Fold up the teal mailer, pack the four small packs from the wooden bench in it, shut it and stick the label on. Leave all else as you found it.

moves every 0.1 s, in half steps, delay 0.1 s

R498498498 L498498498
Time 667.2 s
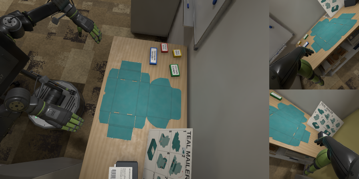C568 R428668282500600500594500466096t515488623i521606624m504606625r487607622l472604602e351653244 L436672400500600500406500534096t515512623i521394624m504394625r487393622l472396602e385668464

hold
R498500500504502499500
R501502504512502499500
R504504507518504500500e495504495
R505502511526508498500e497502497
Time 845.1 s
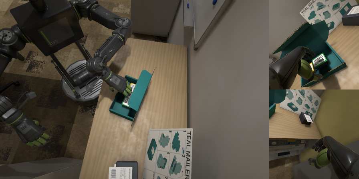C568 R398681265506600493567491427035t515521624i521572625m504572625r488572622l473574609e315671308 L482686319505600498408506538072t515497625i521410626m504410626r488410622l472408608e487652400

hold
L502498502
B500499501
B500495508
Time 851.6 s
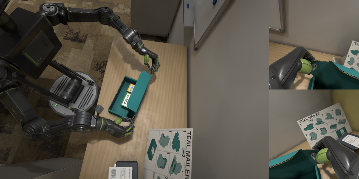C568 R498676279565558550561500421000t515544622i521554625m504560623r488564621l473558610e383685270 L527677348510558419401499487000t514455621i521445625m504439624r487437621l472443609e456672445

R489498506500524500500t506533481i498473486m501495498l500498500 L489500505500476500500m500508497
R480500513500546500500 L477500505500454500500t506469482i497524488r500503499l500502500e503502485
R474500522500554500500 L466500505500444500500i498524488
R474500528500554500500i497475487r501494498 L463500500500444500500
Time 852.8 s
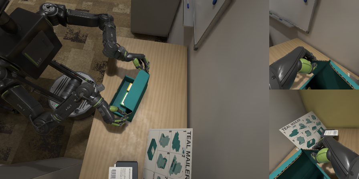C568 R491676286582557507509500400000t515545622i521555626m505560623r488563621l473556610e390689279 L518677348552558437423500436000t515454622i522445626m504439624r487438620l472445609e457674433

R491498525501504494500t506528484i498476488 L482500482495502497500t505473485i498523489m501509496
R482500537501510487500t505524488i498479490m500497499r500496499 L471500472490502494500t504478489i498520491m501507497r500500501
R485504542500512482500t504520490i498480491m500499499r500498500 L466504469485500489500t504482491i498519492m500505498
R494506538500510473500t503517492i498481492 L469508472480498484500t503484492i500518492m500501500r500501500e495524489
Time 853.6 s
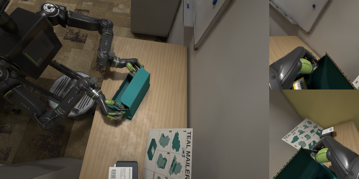C568 R487677293594533493493500400000t517544623i522557627m504560623r488561621l472555608e389698284 L512678343566533432428500430001t519458623i521442626m504442623r488439620l472445609e455682430

Rt500511496 Lt497487495i499517494
R504498509500496498500 Lm500499500
Rt499510496m500501500l499501500
Lt496488495
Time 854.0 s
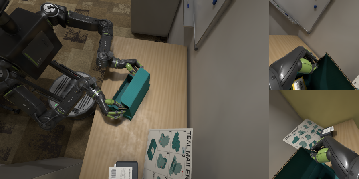C568 R487677294595531494493501400000t518543623i524556627m504561623r488561621l474556609e389700284 L512678343566531432429499430001t519458623i522441627m504442623r488440620l472445609e455682430

hold
Rt500511496
hold
R503498512498498500500t500508497i496484494m500501501 Lt495492496i499515494m500499500
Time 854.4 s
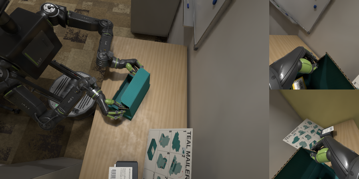C568 R487677294595531494493501400001t518542624i524556627m504562623r488561621l473557609e389700284 L512678343566531432429499430002t518458623i522441627m504441623r488440620l472445609e455682430

R505498513498500500500t499506498i496486494 L494498491502508502500t495494497i499514495r500499501
R505498513498502500500t499505498m500502501r500501501l500501500 L494500493505508503500t495495498i499513496m500498501
R505500515498504500500t499505498i497488495 L495500495507508505500t495495498i499512496
R506500517500506500500 L495498497508510507500t496495498r500501500
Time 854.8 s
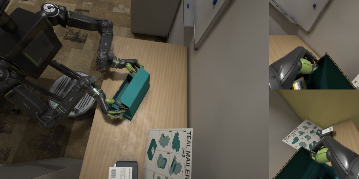C568 R487677294595530490490500401003t517540624i522555626m504563624r488561621l473557609e390700285 L512678343565533431428499431004t517460624i522442627m504440624r488438621l472445609e455682430

R506500517500508502500t500506498i498490496r500499500 L495498497508510507500i499511496
R508500517498508502500t500505498m500501500l500501500e520490518 L495500497510510506500t497495498m500499500
R508500517498508500500 L497500497510510506500i499510497
R505502515500506500500 L497502497508508507500
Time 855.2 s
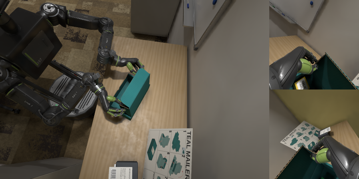C568 R488677296594530482481500402005t516540624i520556626m504564624r488561621l473558609e393699289 L512679344560540431425500434005t516461624i521442626m504439624r488439621l472445609e456680432

R505502515500504502500t500504499i500490497 L497502497507506505500
R505502513500502502500t499504499 L497504497505506505500
Rl500501500 L497504497503506503500i500509497
R506502507498498502500 L497504495
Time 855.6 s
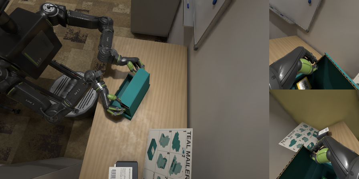C568 R488677297593530477476501403005t516540624i521557627m504564624r488561621l472559609e396698293 L512679344557545431423499436006t516461624i521443626m504438624r488440621l472445609e456679433

hold
hold
R492510518500496502500 L485510499
R477518528 L475518508
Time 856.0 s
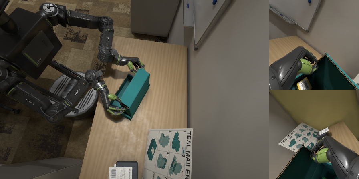C568 R487678298592530477476500403005t516540624i521557627m504564624r488561621l472559609e396699293 L511679345557545431423499436006t516461624i522443626m504438624r488440621l472445609e456680434

R474524530500496500500i499488495r500499500 L472524510t498492497
R473530526499496496500 L471526508500504500500t499492497
R475536524499496494500 L473528506497504497500t500492497e494516518
R476538522496496493500 L474530504495504495500e493516516
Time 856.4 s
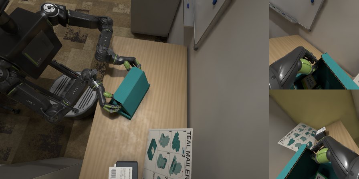C568 R481683302594526477476501403006t516540624i521558626m504564624r488560621l472559609e392704293 L506684348558543430423500436006t514462624i522443626m504438624r488440621l472445609e455683438

R478540521496496493500i500487496e470542511 L476532503495504497500
R482538518499496494500 L476532503495504497500
R489526515t499505498 L478532503495504495500t502492498e484538512
L482530500495504497500e481544508
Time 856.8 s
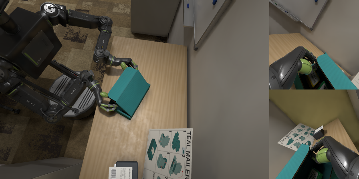C568 R477689305595520477476501403006t516540624i522557627m504564624r488560621l472559609e387710294 L502690350559538429423500436006t514461624i522443626m504438624r488440621l472445609e453687441

L487520499498504498500e486530503
Lt499494498i498511496
hold
Rt502507498
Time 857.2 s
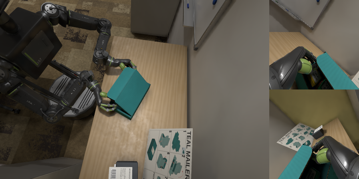C568 R477690305595521477476501403006t514539624i522556626m504564624r488560621l472559609e386711294 L501693351560535428423500436005t516460624i521442626m504438624r488440621l472445609e450693443

R503500505498498500500t501505499i499492497 L492504493502502502500t499493497i499512496m500501500r500501500
Rt500502500i500497499 L493504495503500503500t499491497
Rt500499500i500501500m500501500r500501500l500501500 L495504497503498503500
Rt500497500i500503500m500504500r500504500l500504500 L498502498505496503500r500501500
R502498502t500494499i500504499m500506500r500506500l500506500 L498502500505496503500
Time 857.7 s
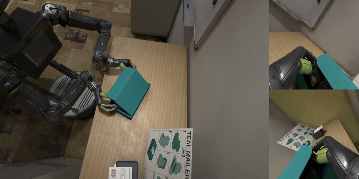C568 R477690305595520476476500403007t515539624i522558627m504565624r488560621l472560609e387711295 L501693351561536429424499435004t516460624i522442627m504439624r488440621l472445609e450693442

Rt500488500i500516499m500508500r500508500l500509500 L498504500503496503500
Ri499512498m500504501l500507500 L498504498503496503500
Ri499508498m500498501l500505500
R494500501t500493500m500499500r500504500l500506500 L497502497502500502500t501492497i499512496m500501500r500501500l500501500
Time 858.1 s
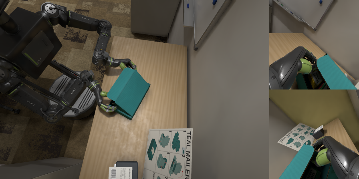C568 R477690305595520477477500403028t514528624i522571626m504572625r488568621l472569609e387711295 L502693352564538433428499431003t515459624i522444626m504439624r488441621l472445609e451693440

R475500510500500498500i500500501e485524514
R455500518t501492500i500503501m500505500r500507500l500507500e473536518
R449500521495500497500t501491500i500506500m500508500r500509500l501507500e470534515
R451500517489498498500r500507500l500506500e466534514
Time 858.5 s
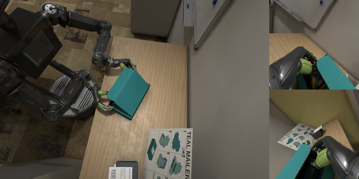C568 R471690308595519477477500403039t515520624i521575626m504574625r488575621l472577609e382717297 L502693352564538433428499430002t515460624i522445626m504440624r488442621l472446609e451693439

R454498512473494506500t500496500i500503500m500504500l500504500e457536508
R457494509452490515500e450530495
R461490507433486523500e453508461
R464488504422484526500e455482428
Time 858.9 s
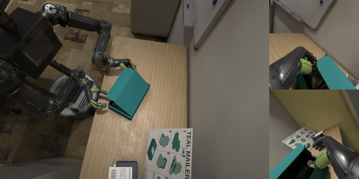C568 R461690311595521478484471405050t515514624i521579625m504579625r488580621l472582609e372723295 L502693352564538433428499431002t515460624i522445626m504440624r488442621l472446609e451693439

R469486501414484527500e460460411
R476484501417482531500t500495500i500505500m500506500r500505500l500505500e462448410 Lt502491497r500501500
R486476501436478537500t500490500i500510500m500510500r500510500l500510499e475444424
R497464503458478542500
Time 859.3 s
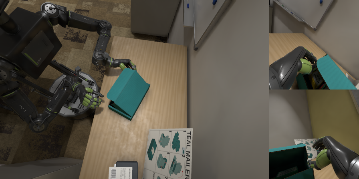C568 R456688311593526475504424435052t515513624i521580625m504580625r488581621l472583609e365715280 L502693352564538433428499431002t516460624i522445626m504440624r488442621l472446609e451693439

R508442508484478547500m500505500e523458476
R518422515503480553500e560472511
R524424523513480559500t500493500i500506500m500507500r500507500l500505498e597472540 L500500500
R533440530517478566500i500506500r500506500e617446546
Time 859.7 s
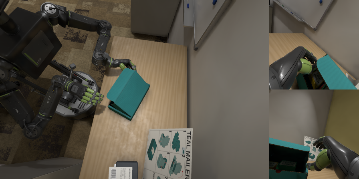C568 R458675314580559487547426452070t515504624i521589625m504589625r488590621l472592608e377704277 L502693352564539433428499431002t516460624i523445626m504440624r488443621l472446609e451693439

R548460530519482569500e617420548
R563478527522490571500l500501500e606412554
R572492527521494569500e587404550
R568498522519496557500e561402534
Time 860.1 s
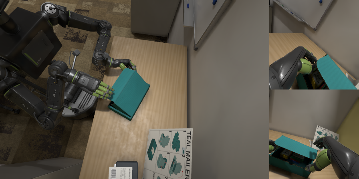C568 R468669321539592506581469451082t515498624i521595625m504595625r488595621l472597606e400685288 L502693352564539433428499431002t516460624i522445626m504440624r488443621l472446609e451693439

R567500514515498548500e545404529
R566502510514498544500e536406531
R557502510512500536500e531412536
R544502507508502529500e523432538
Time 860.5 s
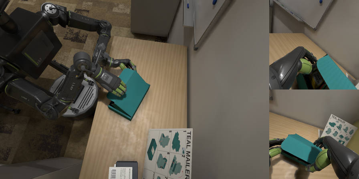C568 R480669325505599516588504452082t515498624i521595625m504595625r488595621l472596606e407669294 L502693352564539433428499431002t516460624i522445626m504440624r488443621l472446609e451693439

R540504504507500523500e518438543 Le500498502
R539506502507500523500e516436554
R531504501506502517500e514444554
R515500501502502508500
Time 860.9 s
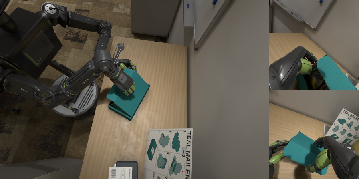C568 R489670327481595524584528454082t515498624i521595625m504595625r488595621l472596606e412650307 L502693352564539433428499431002t516460624i522445626m504440624r488443621l472446609e451693439

hold
hold
hold
hold
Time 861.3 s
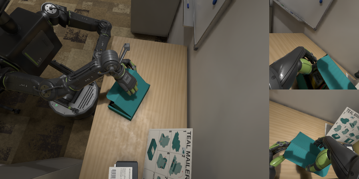C568 R490670327480595524583530453082t515498624i521595625m504595625r488595621l472596606e413649308 L502693352564539433428499431002t516460624i522445626m504440624r488443621l472446609e451693439

R497500497
hold
hold
hold
R495518497502500502500t500502500m500499500r500496500l500496501
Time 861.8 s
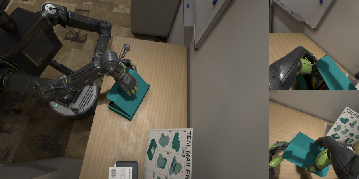C568 R491670327480595524583529453082t515498624i521595625m504595625r488595621l472596606e412649308 L502693352564539433428499431002t516460624i522445626m504440624r488443621l472446609e451693439

R495536495505500503500t500507501i500497500m500498500e493518479
R494538493t500504500i500496500m500495500l500498501
R495530495502500500500t500504500i500498500m500498500
R496522499499498496500t500501500i500498500m500497500r500499500 Lt503490497r500501500
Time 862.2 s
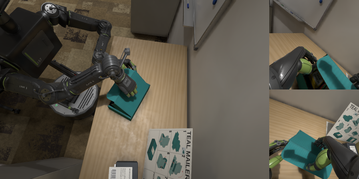C568 R490677326479594526583531454074t515503625i521592625m504592625r488592621l472593608e412654303 L502693352564539433428499431002t516460624i522445626m504440624r488443621l472446609e451693439

R496510499496498493500t500503500i500497500l500499501 Lt502492498i498508497
R496506499494500491500t500499500i499500500m500500501r500499500 Lt500497499i499503499r500500499
R496506501492500492500t500504500i500499500m500499500r500495500l500496501 Lt500501500i500499500m500499500r500498500l500499500
R497506503492500493500t500507500i500498500 Lt500503500i501497500m500496500r500496500l500496500
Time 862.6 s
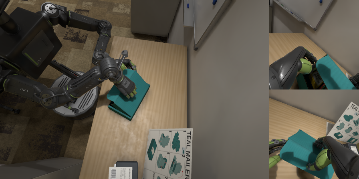C568 R490680326483596522585525453072t515504625i521590625m504591626r488591621l472592608e411658300 L502694352563539433428499431003t516461624i522445626m504440624r488444621l472446609e451693439

R496504501494500493500i500497500m500498500l500497501 Lt500505500i501495500m500494500r500494501l500494500
Rt500507500i500497500m500496500r500497500l500497500 Lt500513500i500483500m500490501r500490500l500488500
Ri500497500r500497500l500497500 L494496501t499507500i499492499m500497501r500496500l500493500
Ri500497500r500497500 L474496512497504497500t499511500i499490499m500494501r500491500l500489500
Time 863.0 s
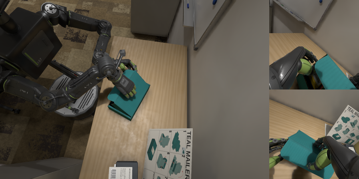C568 R490681326487597519586520453067t515507625i521588625m504590625r488586621l472588609e410659299 L502694352563539433428499431016t516467624i523438626m504434624r488437621l472439609e451693439

Rt500504500i500498500r500499500l500498500 L454496524494508493500t499506500i499497499m500498500r500495500e482530537
Rt500503500i500499500 L454494531494510489500t500511500i499491500m500492500r500489500l500488500e477530546
Rt500502500i500501500 L466492532498512484500
Rt500501500 L485490532512514473500m500495500l501494500
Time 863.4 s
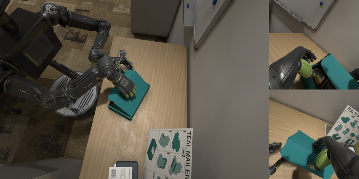C568 R490681326487597519586520453064t515508624i521586625m504589625r488585621l472584609e410659299 L493693357561533428423502436039t515480624i521426625m504426625r488426621l472424610e447697449

L500488535530516459500
L508484543542518448500
L510480547548520438500e482456586
Rt500501500 L510482545553522433500e477452583
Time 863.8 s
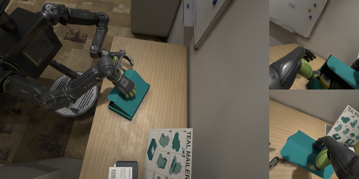C568 R490681326487597519586520453065t515508624i521587625m504589625r488585621l472584609e410659299 L494691365562531428422535448045t515483624i521423625m504423625r488422621l473420610e445693461

L511486539553522435500t500506500i500494500m500494500r500494500l500494500e473456574
Rt499500500 L509490523554526447500t500510500i500490500m500490500r500490500l500490500e476456559
L514492507556528465500e485452542
L532496489557530489500e499444525
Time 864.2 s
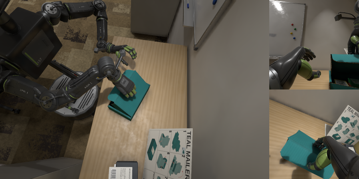C568 R490681326487597519586520452065t515507624i521587625m504589625r488585621l472584609e410659299 L497688373562533429446584492059t515490624i521416626m504416625r488415621l473412609e439680479

L552498474557532510500e518434498
Rt500501500m500498500 L559496469553528517500e532424477
L556498465543524517500
L555500463538522516500
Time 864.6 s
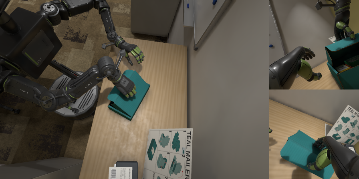C568 R490681326487597519586521453066t515507624i521587625m504589625r488585621l472584609e410659299 L508690369545564438445575537065t515493624i521413625m504413625r488413621l473411609e445665475

L555502463538520514500
L555502463538518512500
Rt500501500 L558504465539518512500
L558506465539520512500t500504500i500496500m500496500r500496500l500497499
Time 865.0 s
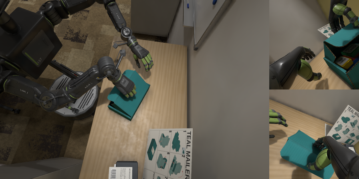C568 R490681326487597519586521452066t515507624i521587625m504589625r488585621l472584609e410659299 L518692362529582450446557562065t515493624i521413625m504413625r488413621l473411609e451645461

L546508457532528507500t500508500i500493500m500492500r500493500l500494498e517474363
L527518445523536503500e521542393
L507532439515536503500e523578411
L495532431506534501500m500499500e515590413
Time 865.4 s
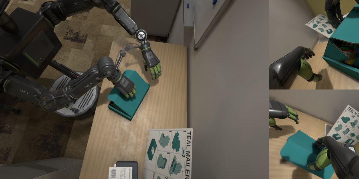C568 R490681326487597519586521453066t515507624i521587625m504589625r488585621l472584609e410659299 L528696351514594468462535586079t515500624i521407626m504406625r488406621l473405607e456642428

L488536437500528500500i500499500e505592421
L486546454498516498500
L486550474498506498500
L485540489
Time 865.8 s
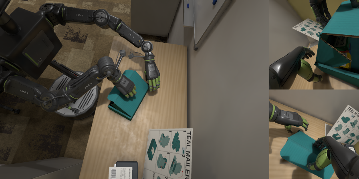C568 R490681326487597519586521453066t515507624i521587625m504589625r488585621l472584609e410659299 L526706339508594467478534591080t515501624i521406626m504405625r488406621l473405607e457657416

L481532498500500500500
L477518509
L478504511
L485498507
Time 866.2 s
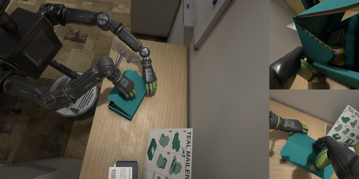C568 R490681326487597519586521453066t515506624i521587625m504588625r488585621l472584609e410659299 L523712339507594467478534591081t515501624i521405625m504405625r488406621l473405607e458656421

Rt501498500i500503500m500502500r500505500l500503500 Li501501500
Rl500508499
Ri500502500
Li501501500
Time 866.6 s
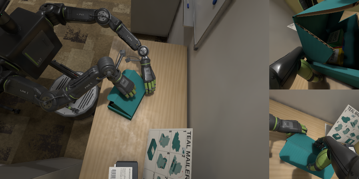C568 R490681326487597519585521453071t514503624i521589625m504589625r488589621l472590609e410659299 L522712340507594467477534591081t515501624i520405625m504405625r488406621l473405607e458656422

R496498501
Li501502500
hold
R498498500t501501500 L496496501i502501501
R497496503 L495494503500502498500
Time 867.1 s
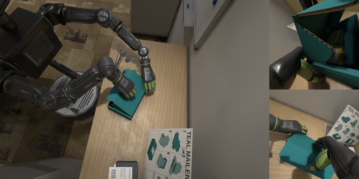C568 R490681326487597519586521453071t515503624i521589625m504590625r488590621l472592608e410659299 L522712340507594467478534591080t515501624i521406625m504405625r488406621l473405607e458656422

R497496505t501502501
hold
Li500501500
Rt502503500
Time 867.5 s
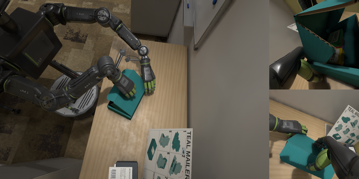C568 R490681327487597519586521453071t515503625i521589625m504590625r488590621l472592608e410659299 L522712340508594467478534591080t515501624i522406626m504405625r488406621l473405607e458656423

Rt501499500i500499500m500499500r500499500l500499501
R496502499497498495500t501502500i500498500r500495500l500494501
R494504499494496491500t500506500i500496500m500498500l500494501
R490508502491496488500i500497500r500496500l500497500
R488512501488496484500t500507500i500496500m500497500r500497500l500500499
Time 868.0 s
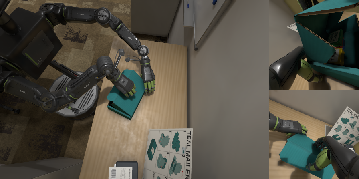C568 R489681327491598516587516454067t515505625i521587625m504588625r488585621l473584611e409661296 L522712340508594467478534591080t515501624i521406626m504405625r488406621l473405607e458656423

R492512500488496482500t500507500i500496500m500496500r500496500l499500498
R494514499488498482500i500496500m500496500r500496500l499499498 Li500500499
R496516499486498483500t499507500i500496500m500496500r500496500l499498498
R498518498485500481500t499507500i500496500m500496500r500496500l500498499
